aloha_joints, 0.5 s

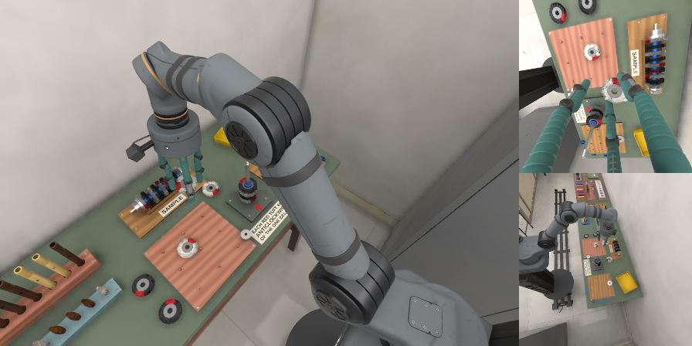R joints -16 18 35 71 -21 93 25, 619 62 170, -7 11 -99, 84 54 1, 62. Torso joints 761. Base. Camera 252 240 726, 37 -47 -80, -77 -64 2
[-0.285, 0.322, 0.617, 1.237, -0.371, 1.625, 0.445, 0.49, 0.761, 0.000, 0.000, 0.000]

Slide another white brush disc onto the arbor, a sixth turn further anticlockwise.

[-0.092, 0.287, 0.479, 1.223, -0.563, 1.980, 0.194, 0.45, 0.761, 0.000, 0.000, 0.000]
